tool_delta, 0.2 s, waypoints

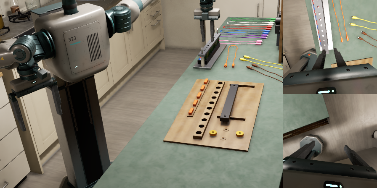R -429 692 1203, 0 100 0, -79 0 -62, 128. L 270 796 2065, 0 100 1, 92 0 -40, 36. Base. Camera 960, -5 47 88, 99 11 0

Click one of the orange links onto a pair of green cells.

R500500500 L424516511500499498497 B500500500
